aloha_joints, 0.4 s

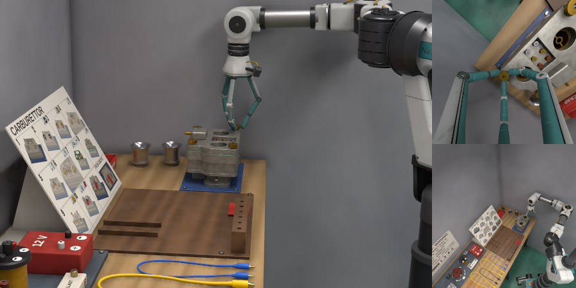R joints 89 133 -92 93 -91 87 162, 77 -720 124, -2 -3 -100, 93 -37 -1, 22, tips 0 -17 199, 15 9 199, -15 9 199. Torso joints 404. Base. Camera 1109 966 644, -48 -83 -28, -87 49 2
[1.555, 2.314, -1.604, 1.629, -1.594, 1.510, 2.833, 0.13, 0.000, -0.017, 0.199, 0.015, 0.009, 0.199, -0.015, 0.009, 0.199, 0.404, 0.000, 0.000, 0.000]

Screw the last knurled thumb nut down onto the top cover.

[1.546, 2.313, -1.597, 1.636, -1.595, 1.509, 1.819, 0.16, 0.000, -0.020, 0.199, 0.018, 0.010, 0.199, -0.018, 0.010, 0.199, 0.404, 0.000, 0.000, 0.000]
